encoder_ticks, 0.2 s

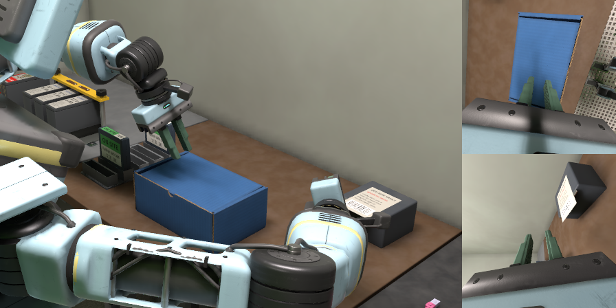R joints 123 63 -114 100 -87 -13 68, 659 -263 158, 80 59 -11, 10 -31 -94, 26. L joints 130 29 -92 103 -92 75 -14, 535 51 165, 29 -22 -93, -96 -3 -29, 21. Torso joints 398. Base. Camera -198 -926 733, 60 67 -43, 75 -66 2
3446,2762,749,3187,1055,1897,2825,26,3530,2372,998,3223,1006,2896,1892,21,398,0,0,2048

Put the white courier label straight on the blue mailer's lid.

3370,2728,773,3160,1186,1790,2741,26,3521,2361,1015,3119,1050,2909,1793,0,398,0,0,2048
